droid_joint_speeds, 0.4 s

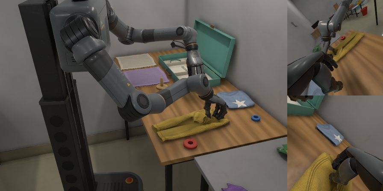R joints 31 24 -56 84 16 -56 43, 588 -23 20, -4 -2 -100, 94 33 -4, 16, tips 16 28 124, 25 59 125, 6 61 125, -14 61 121. L joints 19 46 -23 107 76 -74 -44, 522 182 126, 0 0 -100, -23 97 -1, 44, tips 17 -17 123, 26 -77 125, 6 -77 125, -15 -77 121. Torso joints 721. Base. Camera 298 -1072 725, -2 88 -48, 100 0 -5

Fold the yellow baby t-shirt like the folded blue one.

[-0.03, 0.02, 0.00, 0.05, -0.02, -0.01, 0.01, 1.00, 0.000, 0.013, -0.001, -0.001, -0.018, -0.001, 0.000, -0.015, 0.000, 0.001, -0.017, 0.000, 0.00, 0.00, 0.00, 0.00, 0.00, 0.00, 0.00, 0.54, 0.000, 0.000, 0.000, 0.000, 0.000, 0.000, 0.000, 0.000, 0.000, 0.000, 0.000, 0.000, 0.000, 0.000, 0.000, 0.000]
